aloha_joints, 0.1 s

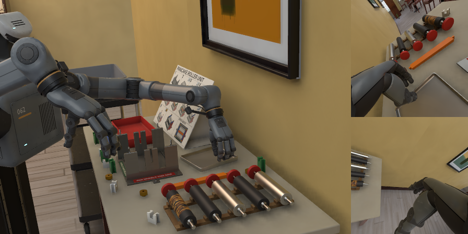R joints 74 95 -46 108 90 -78 35, 580 -352 337, 0 0 -100, 100 0 0, 96, tips 17 -13 122, 29 106 123, 6 107 125, -18 107 121. L joints 47 65 -41 86 88 -64 -21, 648 314 41, -7 7 -100, -71 70 10, 24, tips 17 -26 124, 25 -67 125, 6 -67 125, -14 -68 121. Torso joints 610. Base. Camera 1105 -1080 666, -39 87 -31, 92 38 -8
[0.814, 1.136, -0.715, 1.509, 1.529, -1.115, -0.369, 0.25, 0.017, -0.026, 0.124, 0.025, -0.067, 0.125, 0.006, -0.067, 0.125, -0.014, -0.068, 0.121, 1.288, 1.658, -0.796, 1.882, 1.573, -1.370, 0.612, 1.00, 0.017, -0.013, 0.122, 0.029, 0.106, 0.123, 0.006, 0.107, 0.125, -0.018, 0.107, 0.121, 0.610, 0.000, 0.000, 0.000]

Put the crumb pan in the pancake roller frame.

[0.812, 1.130, -0.718, 1.503, 1.525, -1.110, -0.372, 0.26, 0.017, -0.026, 0.124, 0.025, -0.067, 0.125, 0.006, -0.067, 0.125, -0.015, -0.068, 0.121, 1.288, 1.658, -0.796, 1.882, 1.573, -1.370, 0.612, 1.00, 0.017, -0.013, 0.122, 0.029, 0.106, 0.124, 0.006, 0.107, 0.125, -0.018, 0.107, 0.121, 0.610, 0.000, 0.000, 0.000]
